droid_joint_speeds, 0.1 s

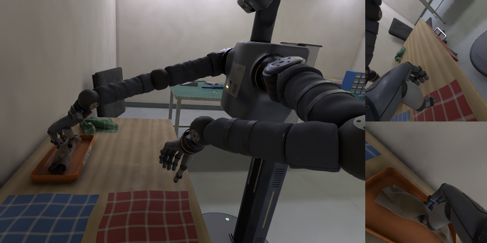R joints 72 -3 -80 33 43 -54 44, 747 -20 847, 1 -7 -100, 100 4 0, 8, tips 14 25 124, 22 50 125, 3 47 125, -12 51 120, -28 49 109. L joints 60 80 -87 136 76 -36 -38, 351 197 883, 26 0 -97, -7 100 -1, 44, tips 15 -17 124, 21 -76 125, 4 -76 125, -13 -76 122, -28 -79 109. Torso joints 698. Base. Camera 460 771 1279, -19 -91 -36, -98 17 9

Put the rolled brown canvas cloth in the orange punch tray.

[-0.05, 0.10, -0.05, 0.15, 0.04, 0.04, 0.09, 1.00, 0.000, 0.000, 0.000, 0.000, 0.000, 0.000, 0.000, 0.000, 0.000, 0.000, 0.000, 0.000, 0.000, 0.000, 0.000, -0.01, -0.01, 0.00, 0.00, -0.02, 0.01, 0.01, 0.54, 0.000, 0.000, 0.000, 0.000, 0.000, 0.000, 0.000, 0.000, 0.000, 0.000, 0.000, 0.000, 0.000, 0.000, 0.000, 0.004, 0.000, 0.000, 0.00]
